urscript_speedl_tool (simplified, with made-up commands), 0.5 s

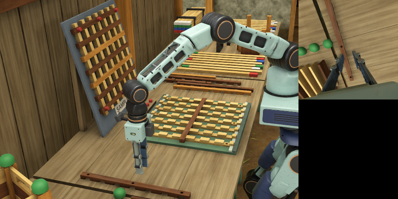R -70 787 1159, 1 100 1, 35 -1 94, 34. Base. Camera 873, -2 42 91, 100 6 0

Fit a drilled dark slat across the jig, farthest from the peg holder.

speedl(in_tool([0.006, -0.039, 0.016, 0.00, 0.00, 0.02]), a=5)
rq_move(192)
set_base([0.000, 0.000, 0.000])
